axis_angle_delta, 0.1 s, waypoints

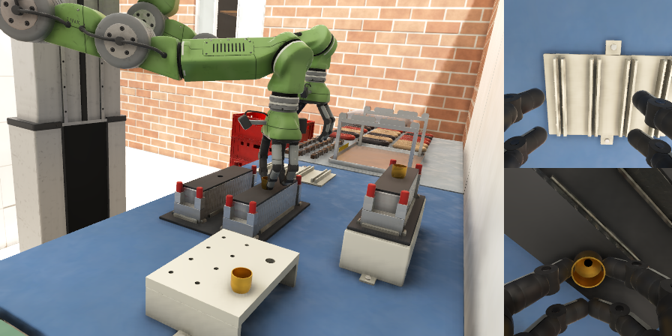R 474 53 88, 0 0 -100, -71 70 0, 20, tips 18 -18 146, 18 19 146, -18 6 143, -18 -7 142. L 412 383 138, 0 0 -100, -100 -1 0, 72, tips 19 44 147, 18 -44 146, -18 -44 147, -18 44 147. Base. Camera 792 -649 325, -46 85 -27, 87 49 8

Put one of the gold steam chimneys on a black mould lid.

right position: 0.0 0.0 0.1; rotation: -0.86 -0.24 0.45 0.6; gripper: 2.5; thumb: 0.0 -0.3 0.0; index: 0.0 0.3 0.0; middle: 0.0 0.3 0.0; ring: 0.0 -0.3 0.0
left position: 0.1 0.0 0.0; rotation: -0.55 0.00 0.83 0.7; gripper: 7.2; thumb: 0.0 -0.1 0.0; index: 0.0 -0.1 0.0; middle: 0.0 -0.1 0.0; ring: 0.0 0.0 0.0
base: 0.0 0.0 0.0
